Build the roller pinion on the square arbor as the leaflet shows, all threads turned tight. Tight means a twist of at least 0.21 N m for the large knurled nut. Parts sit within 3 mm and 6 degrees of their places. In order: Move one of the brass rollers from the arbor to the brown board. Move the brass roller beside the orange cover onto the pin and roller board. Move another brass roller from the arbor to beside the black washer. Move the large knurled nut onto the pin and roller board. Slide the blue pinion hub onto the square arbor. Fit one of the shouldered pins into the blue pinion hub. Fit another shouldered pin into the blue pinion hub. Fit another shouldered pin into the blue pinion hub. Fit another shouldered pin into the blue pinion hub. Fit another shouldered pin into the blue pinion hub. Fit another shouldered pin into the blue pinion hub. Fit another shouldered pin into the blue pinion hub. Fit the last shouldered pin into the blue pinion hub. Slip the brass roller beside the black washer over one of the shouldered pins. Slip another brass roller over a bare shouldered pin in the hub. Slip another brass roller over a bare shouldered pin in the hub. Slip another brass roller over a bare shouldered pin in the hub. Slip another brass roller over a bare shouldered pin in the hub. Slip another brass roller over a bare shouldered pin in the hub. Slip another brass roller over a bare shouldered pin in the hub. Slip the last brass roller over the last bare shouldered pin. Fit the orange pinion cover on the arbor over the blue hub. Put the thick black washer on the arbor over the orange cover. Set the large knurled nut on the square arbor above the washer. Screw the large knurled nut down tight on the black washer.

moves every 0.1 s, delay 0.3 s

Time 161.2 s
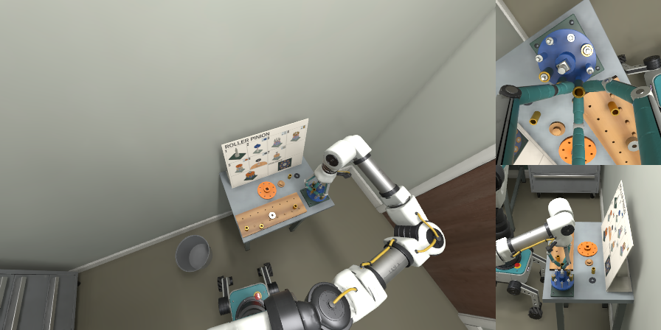C559 R577704341500600500436500423012t500487699i511506699m491506699e634656278

R499506498
R499506498
R499506498
R499506499
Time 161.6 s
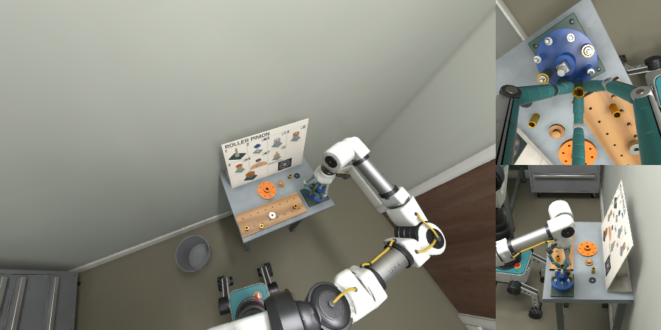C559 R576706341500600500436500423012t500487699i511506699m491506699e634656278

R499506499
R499506499
R499506499
Ri485492494m514495495
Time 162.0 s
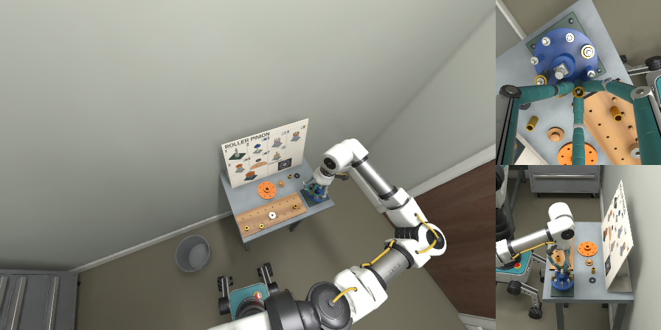C559 R576709341500600500436500423012t500487699i511506699m491506699e635657277

hold
hold
hold
Rt500506498i490495496m509496497
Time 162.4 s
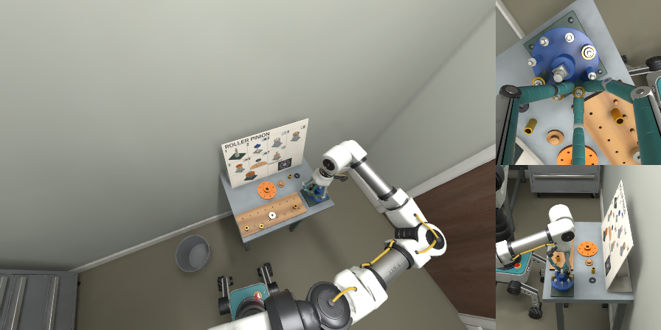C559 R576711341500600500436500423012t500488699i511507699m491506699e635657277

R499498499t500501499i498499499m502499499
R499497499t500499500i501500500m499500500
R499495499500499500500t500499500i501500500m499501500
R499487498500497500500t500498500i501501500m499501500
R497478497500493500500t500497500i502501500m498501500
R489470491500483500500t500497500i503502500m497502500
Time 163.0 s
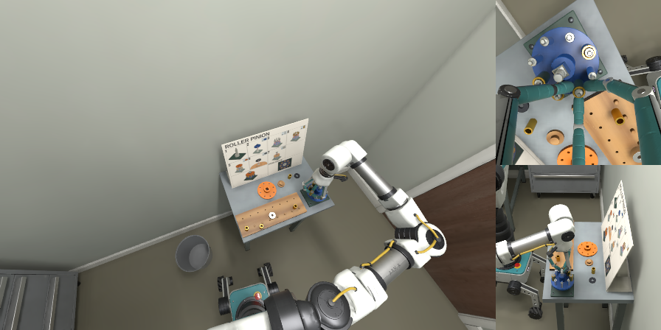C559 R576710341500600500436500423015t500486699i513507699m489507700e635657277

R478470484500471500500m496502500
R468482476500462500500t500498501m496502500
R463499472500457500500
R460515470500456500500
